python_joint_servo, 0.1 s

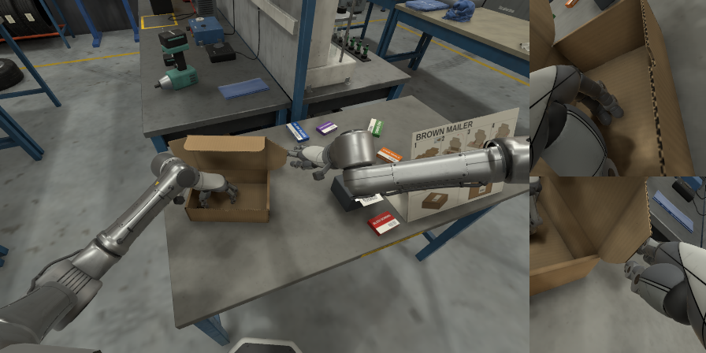R joints 71 55 -96 118 31 -46 73, 599 -95 149, 1 1 -100, 84 55 1, 38, tips 30 104 101, 24 154 105, 5 162 114, -19 156 105. L joints 20 31 -25 101 58 -72 -33, 586 187 18, 1 -1 -100, -40 92 -1, 74, tips 11 -4 134, 25 -94 135, 6 -95 135, -11 -43 71. Torso joints 802. Base. Head 3 49. Camera 130 1 698, 65 4 -76, 6 -100 0
right.servo_j([1.244, 0.957, -1.679, 2.068, 0.534, -0.800, 1.273])
right.gripper.move(0.038)
right.move_thumb(0.030, 0.104, 0.101)
right.move_index(0.024, 0.154, 0.105)
right.move_middle(0.005, 0.162, 0.114)
right.move_ring(-0.019, 0.156, 0.105)
left.servo_j([0.354, 0.543, -0.439, 1.763, 1.006, -1.249, -0.581])
left.gripper.move(0.074)
left.move_thumb(0.011, -0.004, 0.134)
left.move_index(0.025, -0.094, 0.135)
left.move_middle(0.006, -0.095, 0.135)
left.move_ring(-0.011, -0.043, 0.071)
torso.move(0.802)
base.move(0.000, 0.000, 0.000)
head.move(0.059, 0.858)

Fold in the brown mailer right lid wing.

right.servo_j([1.233, 0.913, -1.665, 2.106, 0.501, -0.901, 1.344])
right.move_thumb(0.031, 0.104, 0.101)
right.move_index(0.030, 0.155, 0.104)
right.move_middle(0.005, 0.165, 0.111)
right.move_ring(-0.019, 0.156, 0.106)
left.servo_j([0.341, 0.537, -0.436, 1.739, 1.022, -1.225, -0.613])
left.gripper.move(0.073)
left.move_thumb(0.011, -0.006, 0.134)
left.move_index(0.025, -0.095, 0.135)
torso.move(0.801)
